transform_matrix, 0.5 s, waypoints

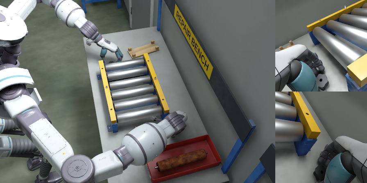R 727 -591 24, 0 0 -100, 89 45 0, 56, tips 21 20 153, 34 96 155, 9 96 154. L 672 20 24, -10 -19 -98, -89 46 0, 57, tips 21 -20 154, 34 -96 155, 9 -97 154. Base. Camera 179 -1118 1224, 33 55 -77, 85 -52 -1
right matrix: -0.451 0.892 0.000 0.727 0.892 0.451 0.001 -0.591 0.001 0.001 -1.000 0.024; gripper: 0.056; thumb: 0.021 0.020 0.153; index: 0.034 0.096 0.155; middle: 0.009 0.096 0.154
left matrix: -0.444 -0.890 -0.101 0.672 -0.869 0.455 -0.194 0.020 0.219 0.001 -0.976 0.024; gripper: 0.057; thumb: 0.021 -0.020 0.154; index: 0.034 -0.096 0.155; middle: 0.009 -0.097 0.154
base: 0.000 0.000 0.000

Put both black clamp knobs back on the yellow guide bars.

right matrix: -0.451 0.892 0.000 0.727 0.892 0.451 0.002 -0.591 0.001 0.001 -1.000 0.024; index: 0.034 0.095 0.155
left matrix: -0.498 -0.867 -0.004 0.671 -0.867 0.498 -0.008 0.018 0.009 0.000 -1.000 0.021; thumb: 0.022 -0.020 0.154; index: 0.034 -0.097 0.155
